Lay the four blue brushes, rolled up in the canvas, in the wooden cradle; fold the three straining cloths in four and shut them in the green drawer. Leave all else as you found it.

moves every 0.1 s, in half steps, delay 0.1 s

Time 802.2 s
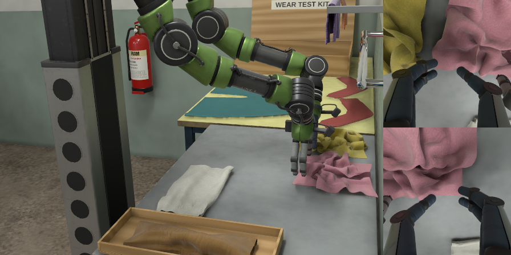C520 R571640552500600501464500407041t500470645i512529647m488529646e488544527 L584640585500600500471500404035t500527645i512474647m488474647e513548620

hold
hold
hold
R497504499 L498502501
R497508499 L498508501
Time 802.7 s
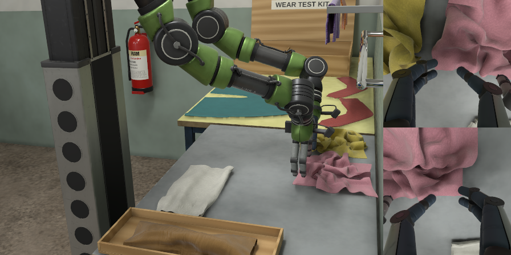C520 R571640552500600501464501407041t500470645i512529647m488529646e488544527 L584640585500600500471500404035t500527645i512474647m488474647e513548620

R497514497 L496514501
R497518497 L496518501
R497518497 L496518501
R497518499 L496518501498500501500
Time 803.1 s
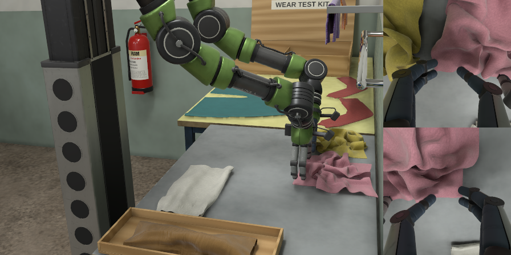C520 R570643551500600501464500407041t500470645i512529647m488529646e489543527 L584643585500600500471500404035t500527645i512474647m488474647e514548620

R498514501 L498514501
R498510501 L497510499
L497506499
hold
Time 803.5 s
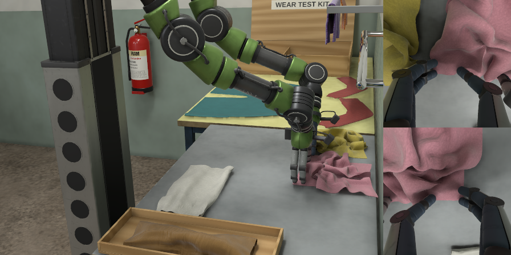C520 R570645551500600501464501407041t500470645i512529647m488529646e492542527 L584645585500600499471499404035t500527645i512474647m488474647e515547620

R497500499
hold
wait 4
R496496499
hold
